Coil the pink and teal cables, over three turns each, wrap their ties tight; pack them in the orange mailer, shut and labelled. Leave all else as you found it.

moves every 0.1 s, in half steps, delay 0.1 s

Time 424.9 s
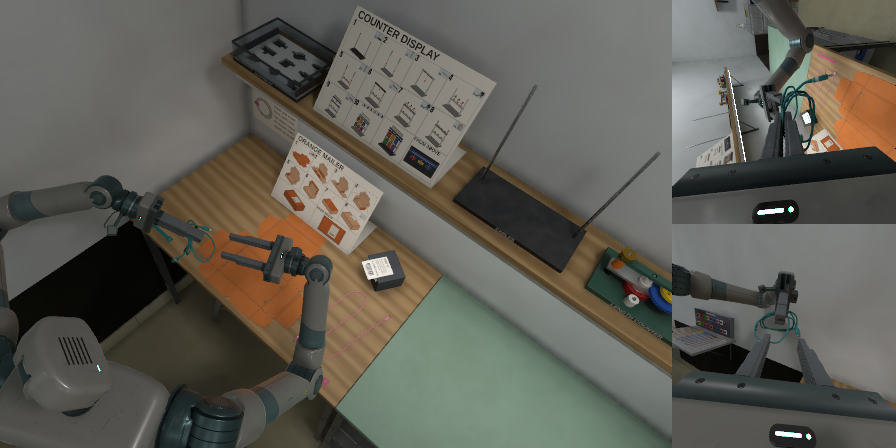C555 R452768414403500524524500597051e512830340 L437761414590538478463593509005e296758412

B500500506
B500500505
B500500504
B500500504
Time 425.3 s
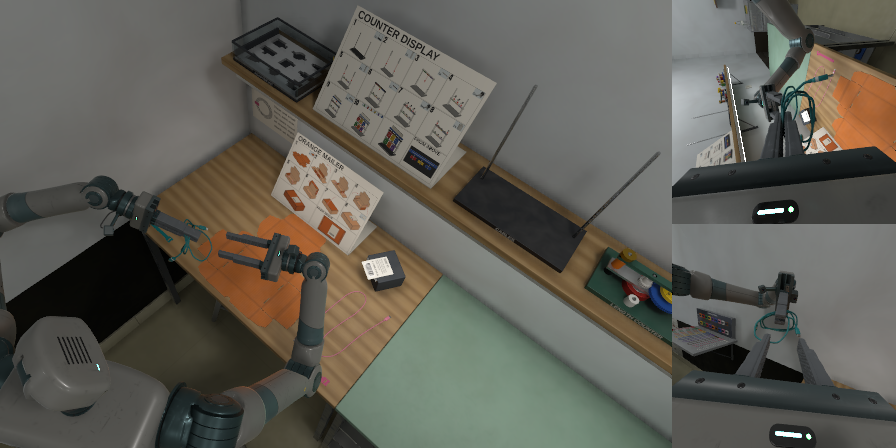C555 R450768415403500522522500597051e511830342 L435761414590538480463593508005e294758410

B500500504
B500500503
B500500502
B500500502
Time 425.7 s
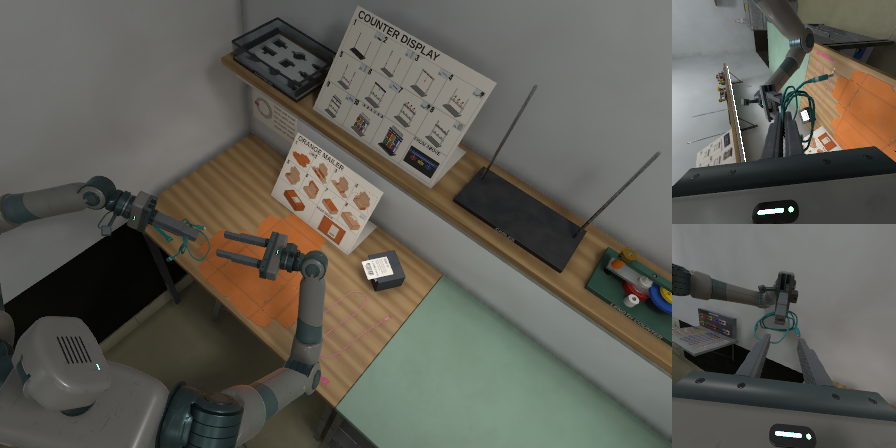C555 R449768415402500521521500598051e511830343 L433761415591538481463593508005e293758409

hold
hold
B500500503
B500500507
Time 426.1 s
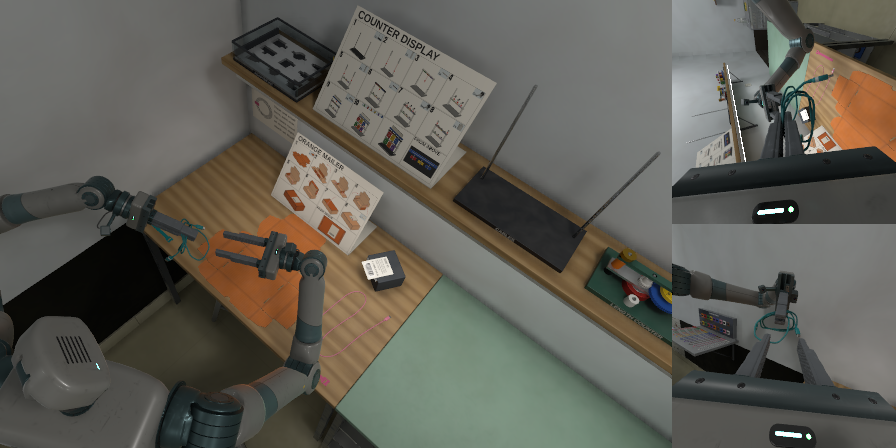C555 R448768415402500521521500598051e510830343 L433761415591538481463593507005e292758408

B500500512
B500500513
B500500512
B500500508
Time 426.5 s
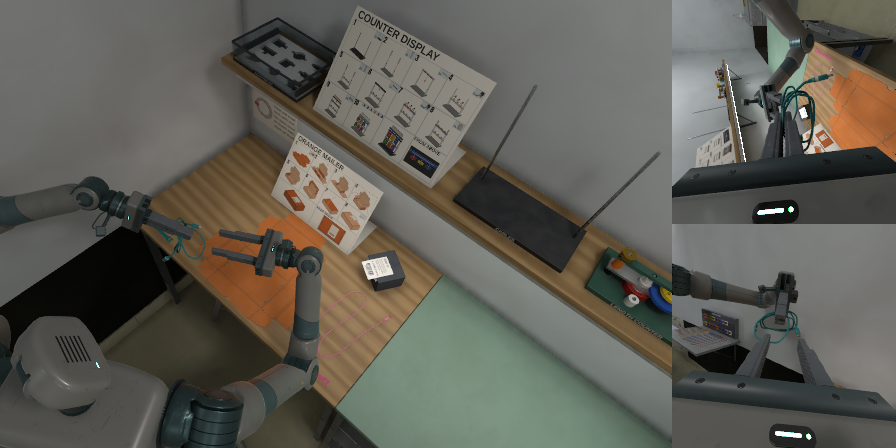C555 R445768416402500518518500598051e509830346 L429761416591538483463593506005e289758405

hold
hold
B501500501
B501500502
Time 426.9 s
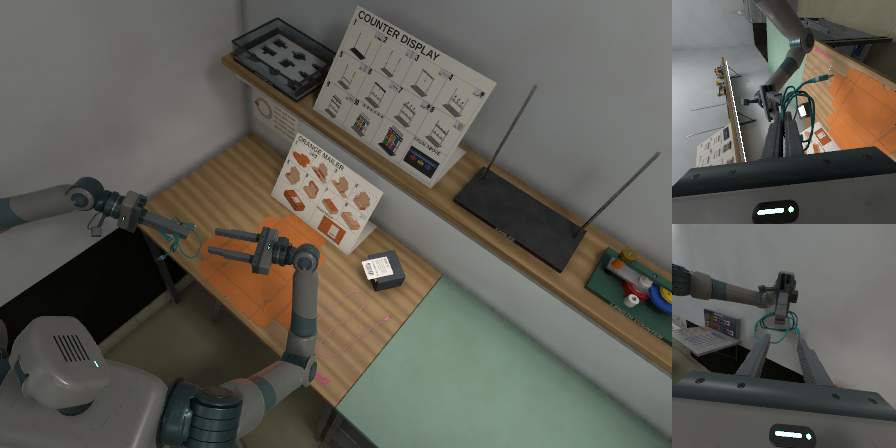C555 R443768417401500517517500599051e508830348 L427761416591538485463593506005e287758403

B500500503
B500500503
B500500504
B500500505
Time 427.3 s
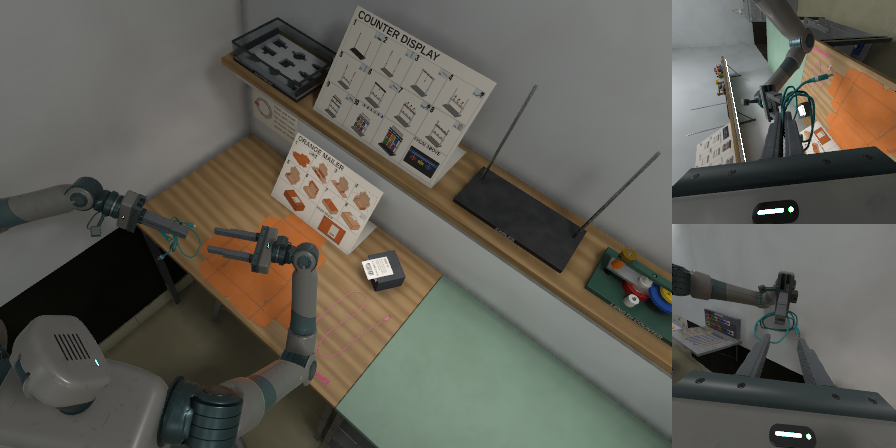C555 R442768418401500516516500599051e507830349 L427761417591538485463593506005e286758403

B500500506
B500500506
B500500506
B500500507
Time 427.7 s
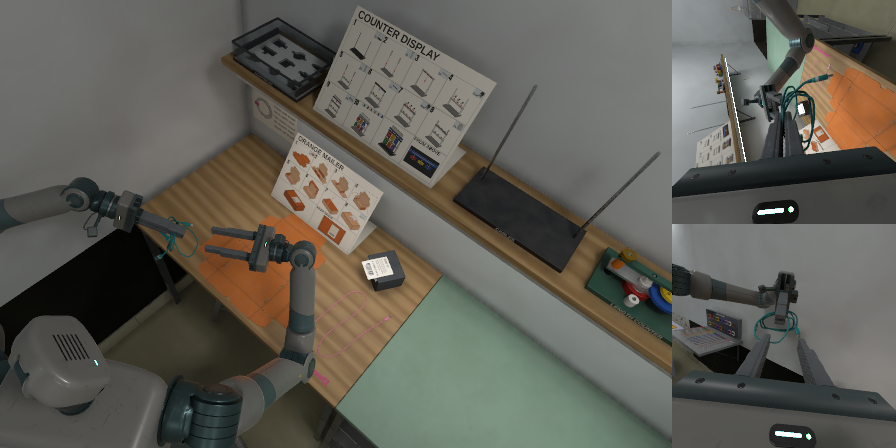C555 R440768418401500514514500599051e506830351 L424761417592538487463593505005e284758401

B500501508
B500501508
B500500508
B500500508
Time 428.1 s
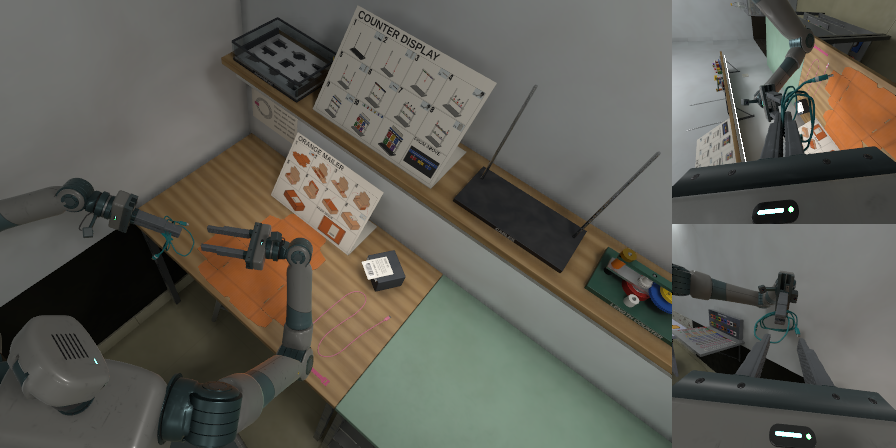C555 R437768419401500512512500599051e505830353 L422761417592538489462593504005e282758398

B500500509
B500500509
B500500509
B500500509
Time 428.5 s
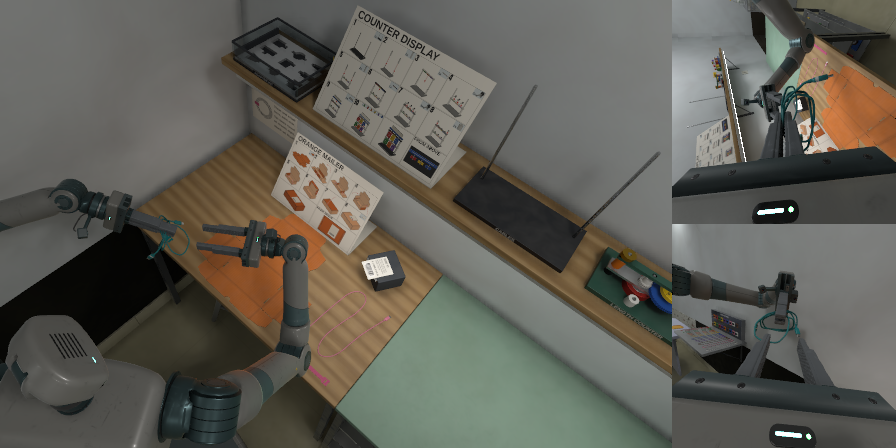C555 R433768420400500510510500600051e503830355 L418761418592538491462593503005e279758395

B500500509
B500500510
B500500509
B500500509
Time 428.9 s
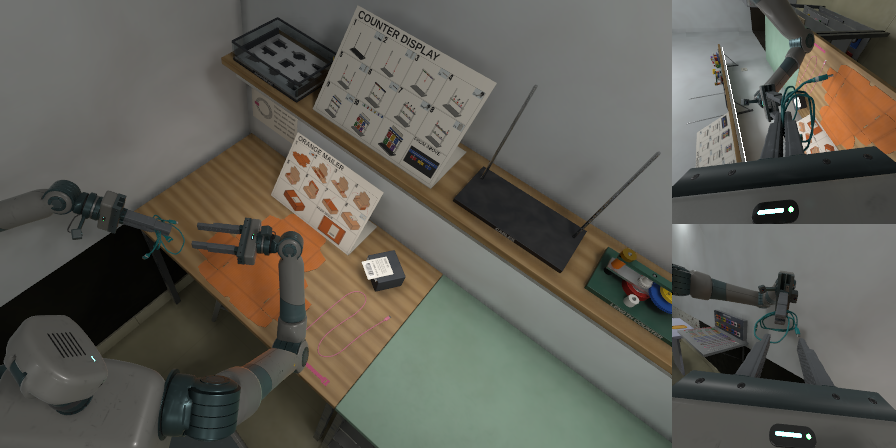C555 R430768421400500507507500600051e501830358 L415761418592538494462593502004e276758392

B500500508
B500500508
B500500508
B500500508
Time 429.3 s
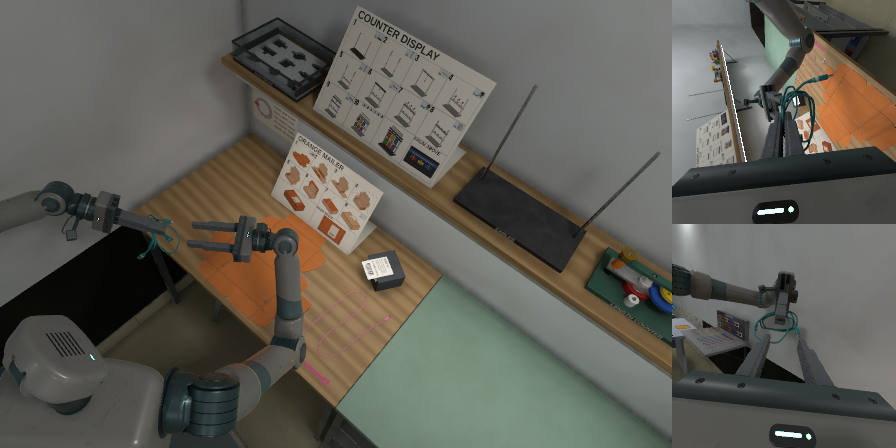C555 R426768421400500504504500600051e499830361 L411761419593538496462593501004e274758389

B500500507
B500500506
B500500506
B500500506
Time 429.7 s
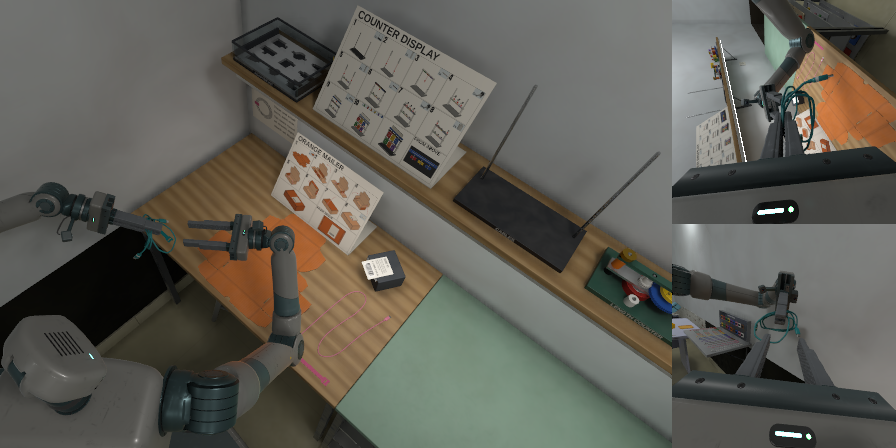C555 R424768422400500502502500600051e498830363 L409761419593538498462593500004e272758386

B500500505
B500500504
B500500503
B500500503
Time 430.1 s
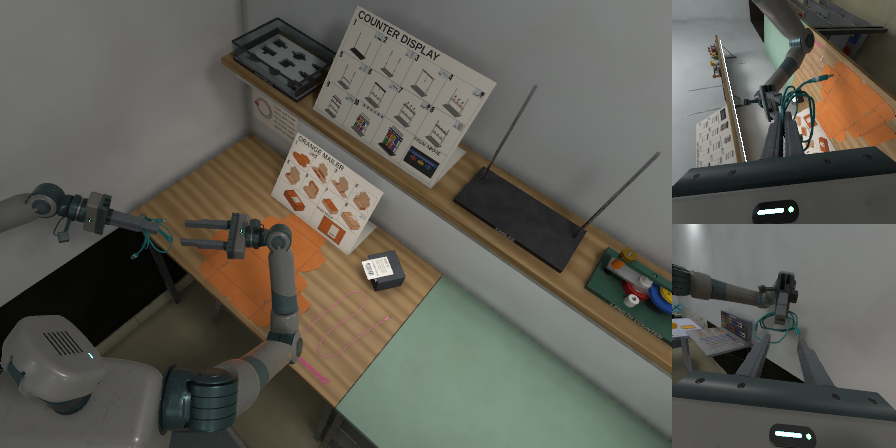C555 R421768422400500501501500600051e497830364 L407761419593538499462593500004e270758384

hold
hold
B500500501
hold
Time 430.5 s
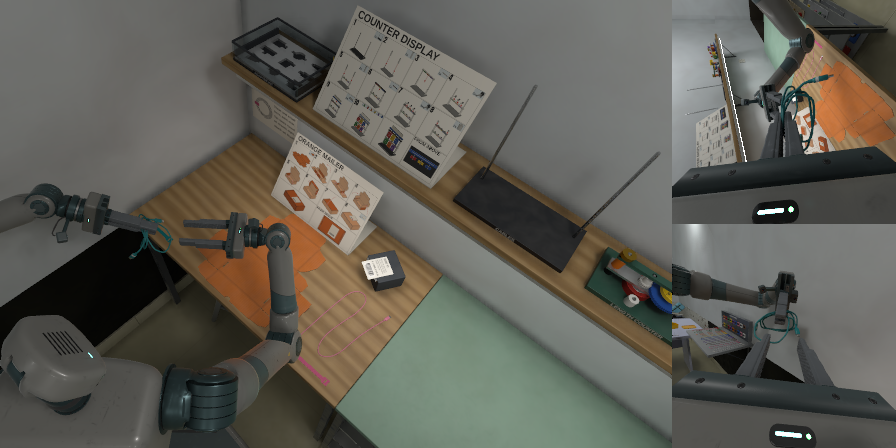C555 R421768422400500500500500600051e496830365 L406761419593538500462593500004e270758383

hold
hold
R479530499513506490500 L508528517511506527500
R457562500524512479500 L511558537519512554500
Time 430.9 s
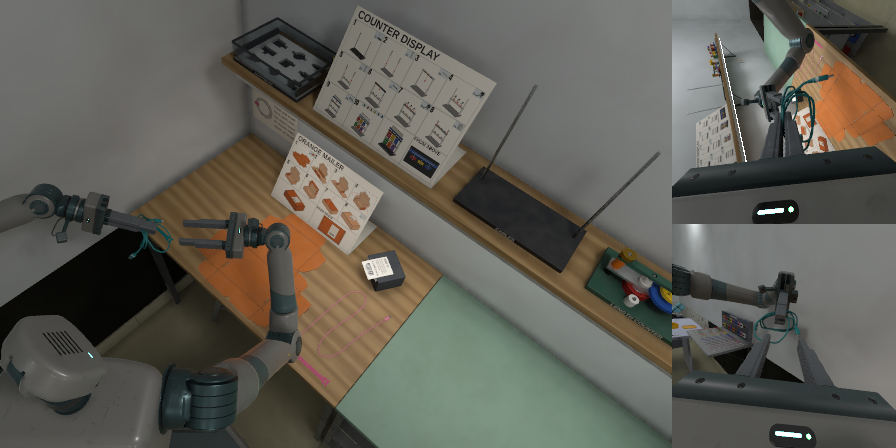C555 R421768422400500500500500600051e496830365 L406761419593538500462593500004e269758383

R440588501533516471500 L515580552526516576500
R438592502535518467500e482526474 L513586559528516582500
R438592502537518466500 L507586558531516582500
R437590501537520466500 L501588557532518584500e629406564
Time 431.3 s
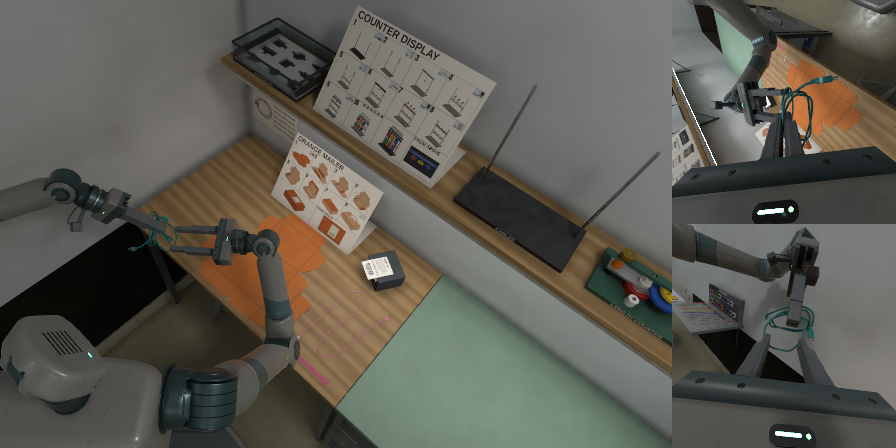C555 R412781423401514509507484598051e495833361 L408773426574567499433573515004e282746394

R436590502537518466500 L499588557532518584500e638412557
R437590504537518469500 L497586558532518584500
R438590505537518469500 L496586556531516582500
R440590504535520467500 L496586556531516582500
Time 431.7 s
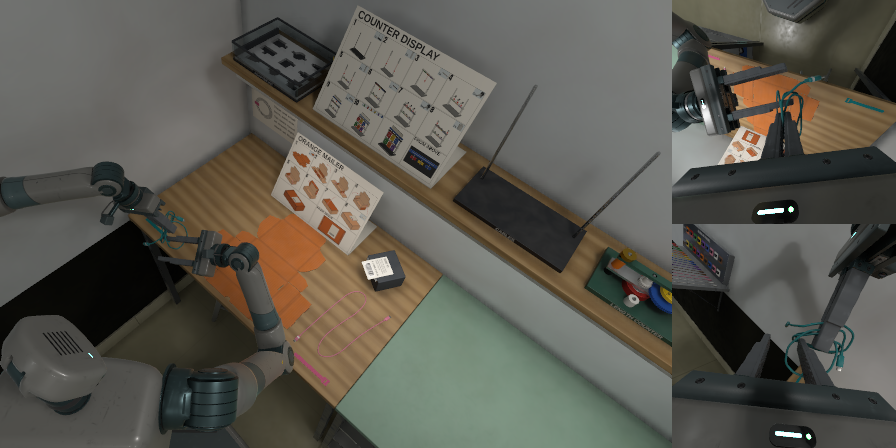C555 R401797424408529525512461591051e490838355 L408789437534594509411530534003e305731404

R438590502535518467500 L496582556531516582500
R436590499535518467500 L496580556533518581500e683488520
R427594491534514466500 L502572562533520578500e687500509
R418594483535510463500 L509570564535520577500
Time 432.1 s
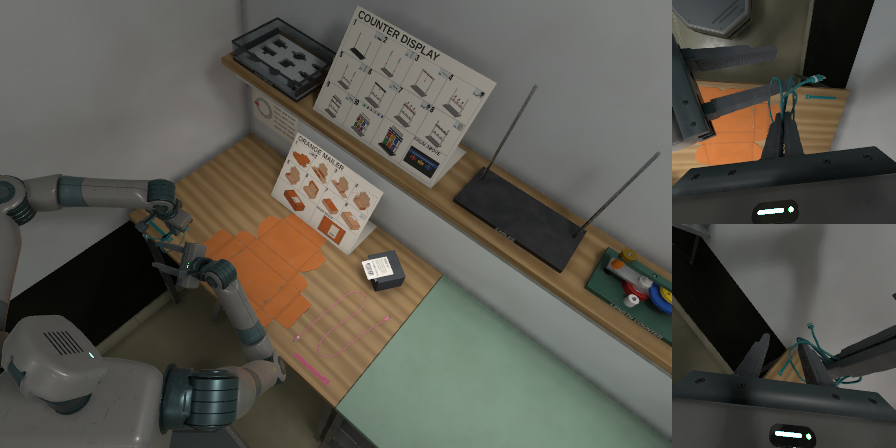C555 R393812428419538545516440578054e484844347 L406805445487596523413478544003e333726409

R408594476535506463500 L520568568536522576500
R397594469535502460500 L525568572536524569500
R500496497498498501500e502498506 L499496496500500497500e496502501
R503470488492488509500e527488528 L506472485493494475500
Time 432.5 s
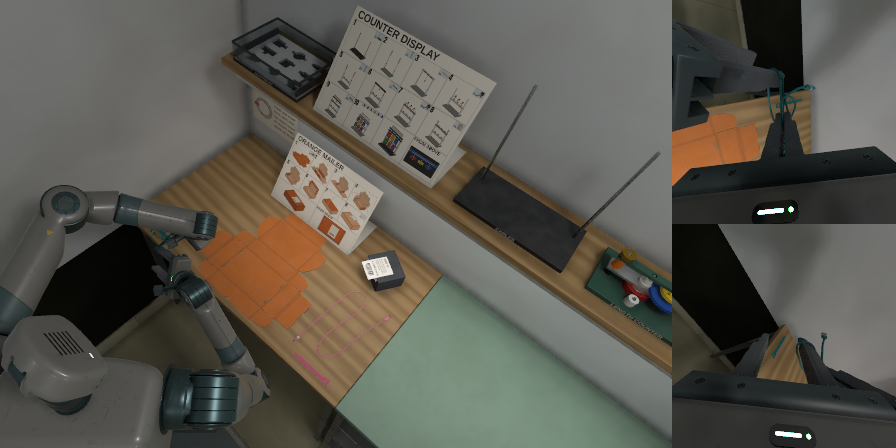C555 R389827434439542567517424562058e471850335 L401820452445574539441433545003e363733408

Re544482544
R490492490504488495505
hold
hold
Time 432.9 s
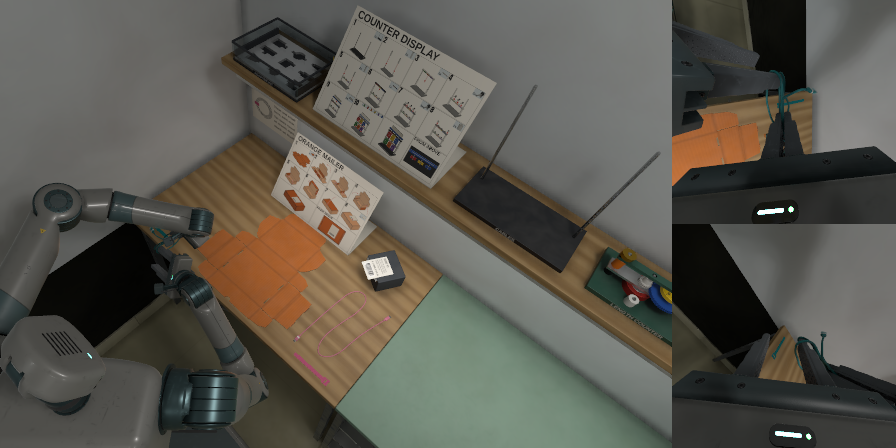C555 R389823433435541564520428566056e473850337 L401816451452581535433441545003e357729409

hold
hold
L500500497
R495498496
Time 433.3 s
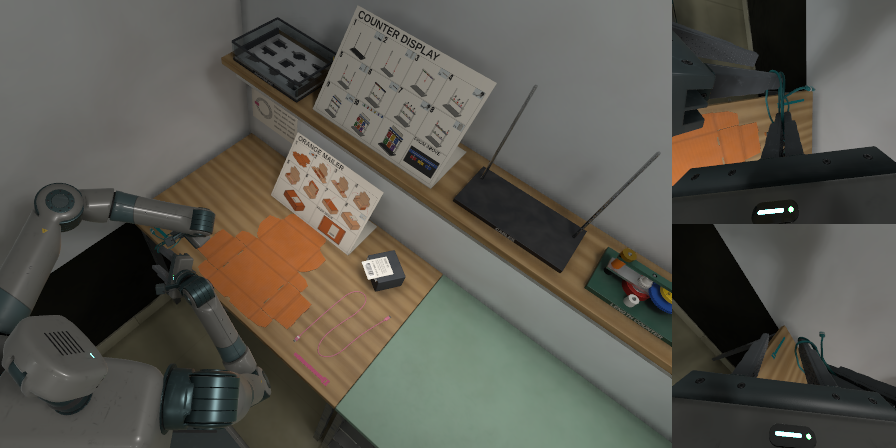C555 R390823433435541564518427566056e474849338 L402816451452581535433441545003e357729409

hold
hold
R479522466500496500494 L501498517
R462546441502498499500 L497498538500502497500
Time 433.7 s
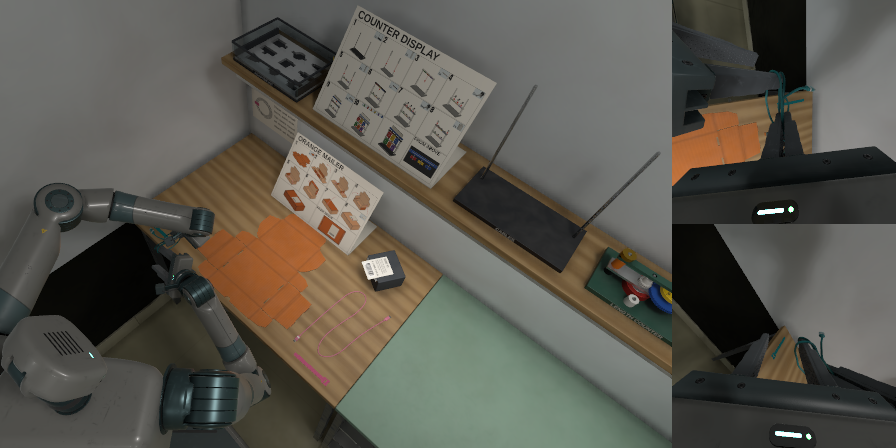C555 R390823433435541564518427566056e474849338 L402816451452581535433441545003e357729409

R442564439510498490500 L492520552500504497500
R424568448517496479500 L493540559504508495500
R410570453522490470500 L493554572508510494500
R500492497498498501500e507498509 L502492496500500500500e503498500
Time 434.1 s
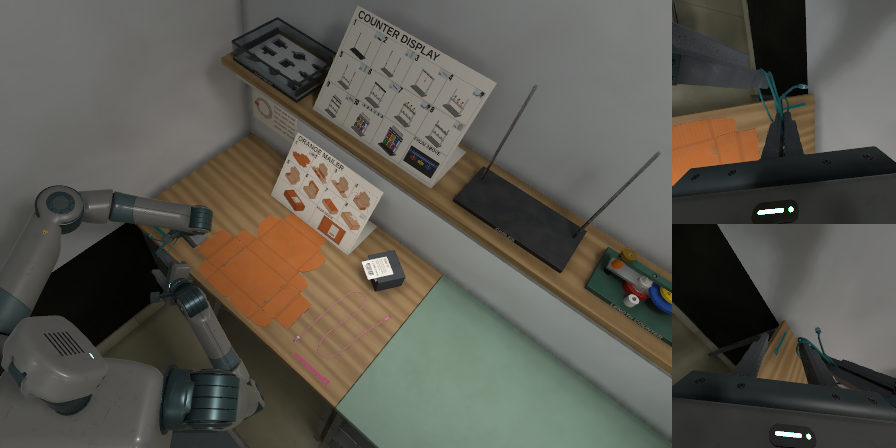C555 R389830432442540571521423561058e468852328 L397822453450581531434442548003e356734410

L516464488
hold
hold
hold
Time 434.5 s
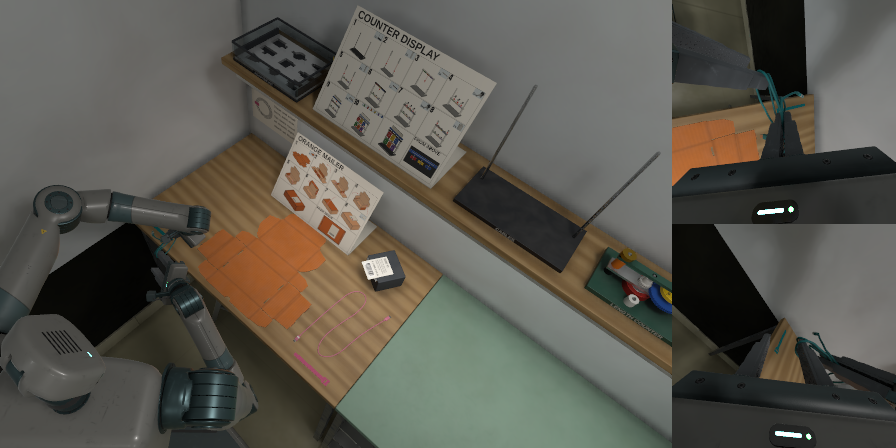C555 R389829432443540571524425562051e466853328 L397821453450581531434441548003e356733410

hold
R494502495
hold
hold
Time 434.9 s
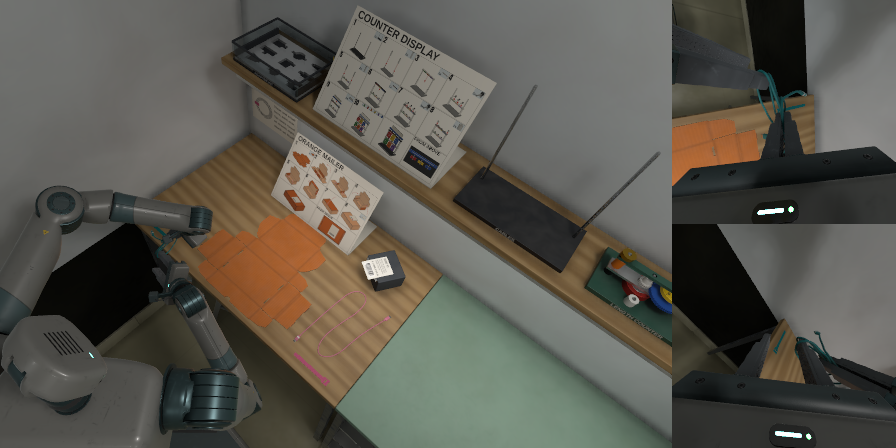C555 R389829432442540571522424561051e468852329 L397821453450581531434441548003e356733410

hold
hold
L502498499500500497500
R496500498502498499500 L502500499499500496500
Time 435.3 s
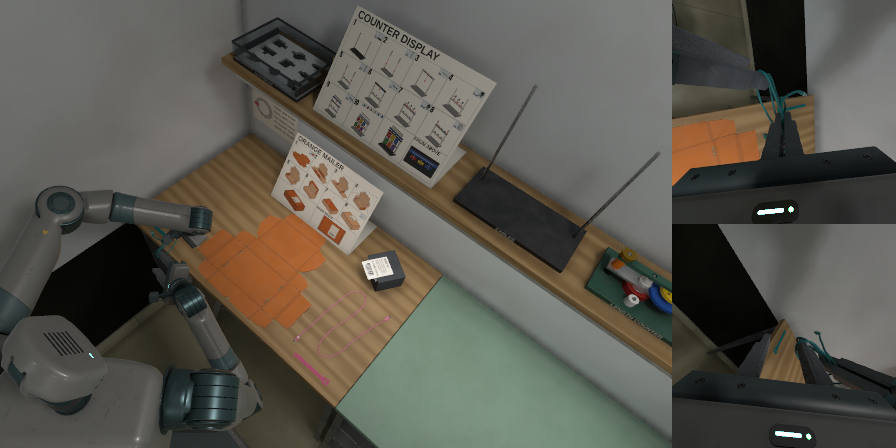C555 R389829432442540571522424561051e469852329 L397821452450581531435441547003e356733410

R497502502508496497500 L502500499497502492500
R498502507511496494500 L502500499494502489500
R500504510511496494500 L502500499493502488500
R500504510511496494500 L503500498493502488500
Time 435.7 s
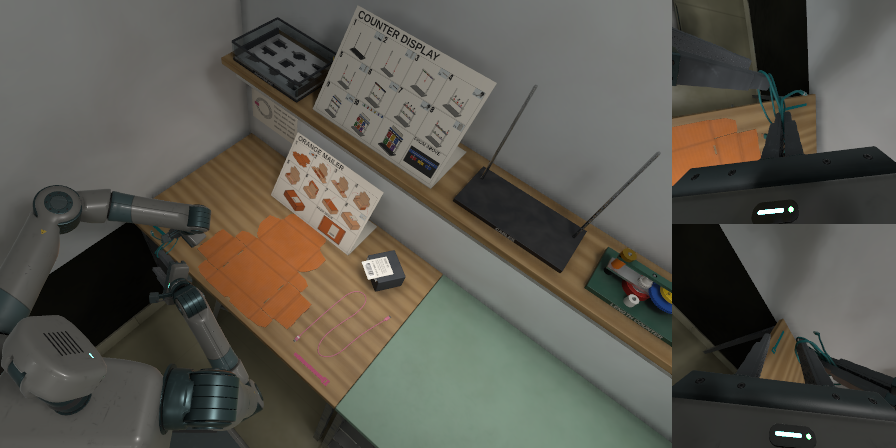C555 R389830433442538571520421558051e470852329 L397821453452583530433444549003e354733410

R500506510511496494500 L502500496494502489500
R499504511511496494500 L502500496494502489500
R499504511509498495500 L502500496494500489500
R499504511509498495500 L500500497494500489500
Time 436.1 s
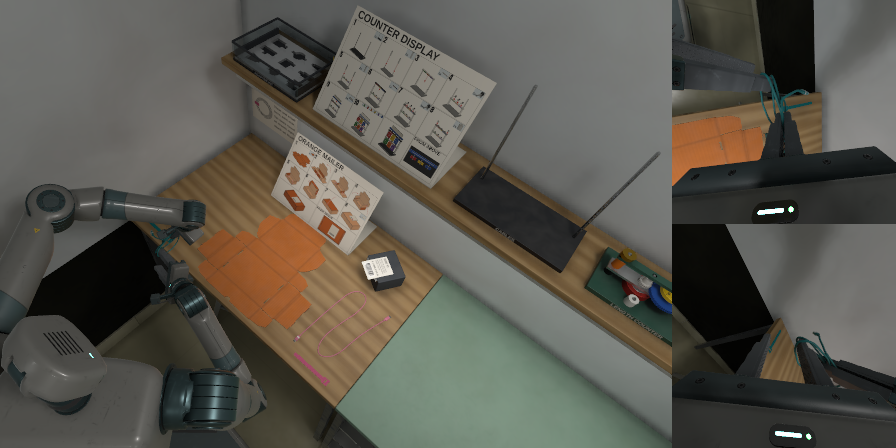C555 R389831435442536573516417554051e472852329 L398821453458586527431450552003e350733410

R500506510511498494500 L499500496493500491500
R500506510512496493500 L499500496493502491500
R502506509512496493500 L500500497494502489500
R503506510512496493500 L500498497494502489500
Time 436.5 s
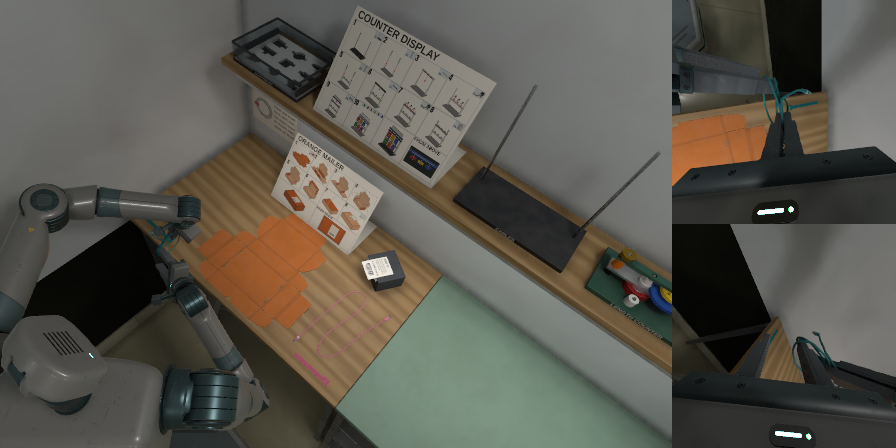C555 R389832437442534574512414549050e474852330 L398821452463590524428456554003e347734411

R505504509512496493500 L500498497494502489500
R505504509512496493500 L500498497491502489500
R505504509512494496500 L500500497491502489500
R505506509511494494500 L500498497494502489500
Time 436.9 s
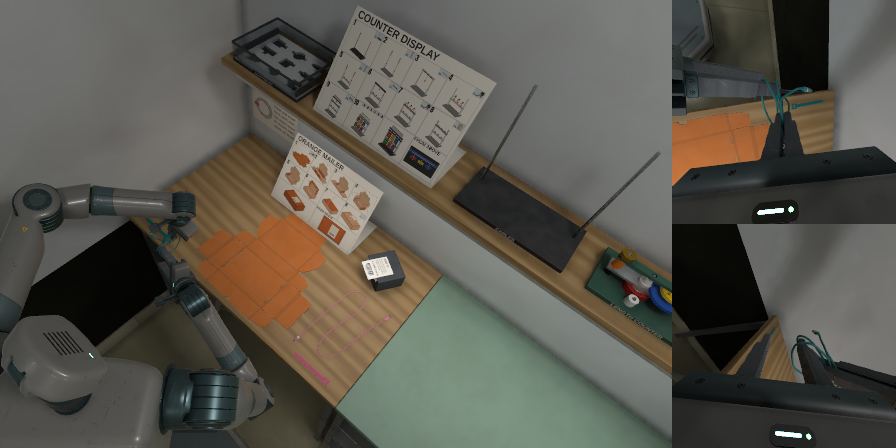C555 R390833439441531575507410543050e477851330 L398822452469593520426463556003e343734411

R505506509511494494500 L500498497494502489500
R506504508511496494500 L499498496495502491500
R506504508511496494500 L499498496493502491500
R506504508509496495500 L500498497493502491500
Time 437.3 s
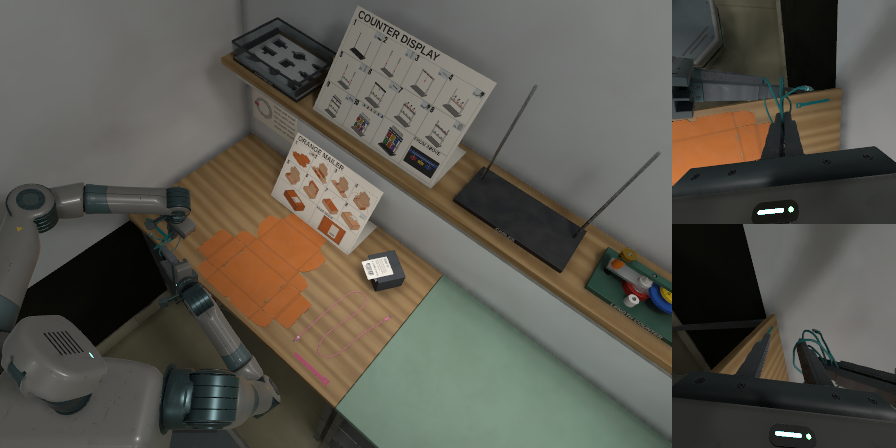C555 R391834441440528575503407537050e482850331 L399822452475595517425470558003e339735411

R506502508509494495500 L500498497495500491500
R506504508509494495500 L500500497495500491500
R509504508509494495500 L499500496495500491500
R508502507509494495500 L500498497494502492500
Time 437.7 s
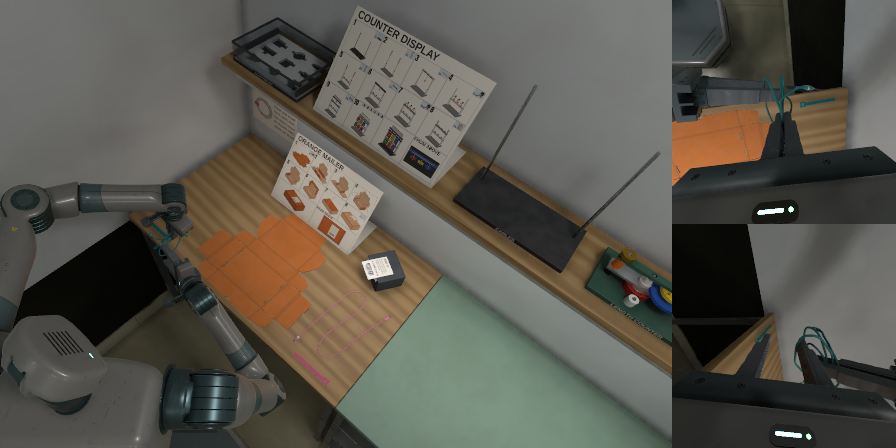C555 R392835443438526574499405532050e486849333 L399822452480597514424476560003e336736411

R508502507508494494500 L500498497494502492500
R508502507508494494500 L500498497494502492500
R508502507508494494500 L500498497495502491500
R508500507508494497500 L500498497495502491500
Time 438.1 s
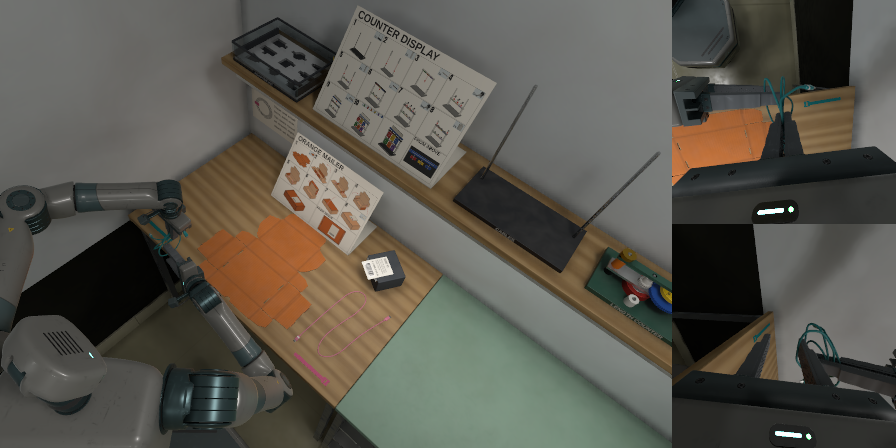C555 R394836445436524573495404527050e491847335 L399822452485598510423482561003e333738411

R508500507509494495500 L499498496495502491500
R508498507508494497500 L499498496494500492500
R509500508508494497500 L500498497495500494500
R509498508506494495500 L500498497495500494500
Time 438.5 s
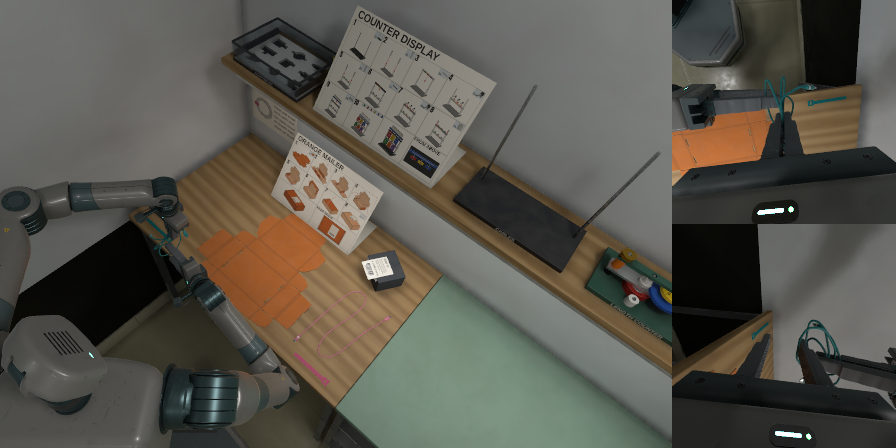C555 R395836446434522572491403522050e495844338 L399822452490599507423488563003e330739411

R509500508506494495500 L500498497497502492500
R509498505506494495500 L500498497497502492500
R509498505508494497500 L500498497497502492500e492504499
R509498505508494497500 L500498497495500491500
